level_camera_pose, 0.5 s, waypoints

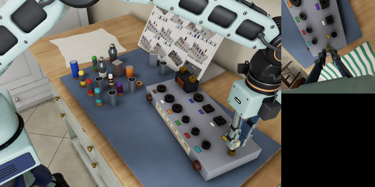R 245 474 362, 0 100 0, 95 0 32, 19. Base. Camera 600, 0 66 75, 100 0 0
R561618341500600500595500532019 B500500500

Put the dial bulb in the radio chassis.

R561620341499600501595500532001
